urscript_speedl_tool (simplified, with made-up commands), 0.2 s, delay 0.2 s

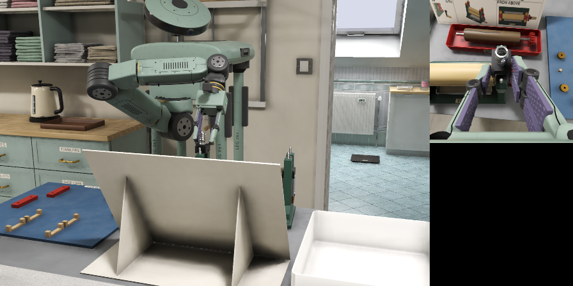R -31 284 1327, -16 74 -65, -97 0 24, 31. Base. Camera 1358, 0 22 98, 100 1 0

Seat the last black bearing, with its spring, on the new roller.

speedl(in_tool([-0.017, 0.001, 0.018, 0.00, 0.00, 0.00]), a=5)
rq_move(255)
set_base([0.000, 0.000, 0.00])
